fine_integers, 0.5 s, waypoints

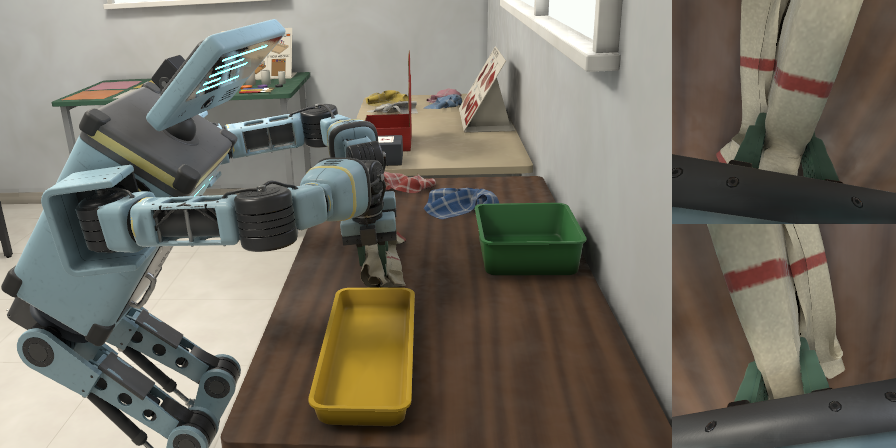R 560 -63 16, 8 1 -100, 100 5 8, 27. L 555 67 17, 8 0 -100, -100 -4 -8, 33. Base. Camera 674 -1431 645, -13 93 -35, 99 11 -6
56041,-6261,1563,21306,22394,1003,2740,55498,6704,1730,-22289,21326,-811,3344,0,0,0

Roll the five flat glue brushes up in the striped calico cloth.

56001,-6274,4230,21326,22444,891,1996,55500,6695,4288,-22311,21348,-779,2580,-7,1,0
